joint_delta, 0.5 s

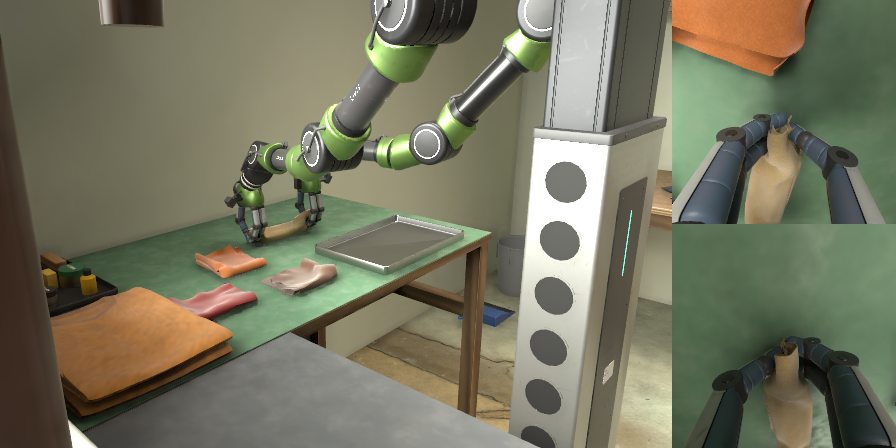R joints -7 35 53 -8 -49 -168, 740 -150 29, 0 0 -100, -100 4 0, 1, tips 0 -7 146, 12 11 147, -12 11 148. L joints -16 42 42 -19 -47 -150, 745 58 29, 0 0 -100, 100 10 0, 0, tips 0 9 146, 12 -5 147, -12 -7 148. Torso joints 602. Base. Camera -462 975 534, 66 -68 -30, -72 -69 -1

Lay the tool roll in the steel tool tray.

R499490546503464495499t500519490i500485493m500483493 L498483561510458485500t500480490i500514493m500518492 B500500500
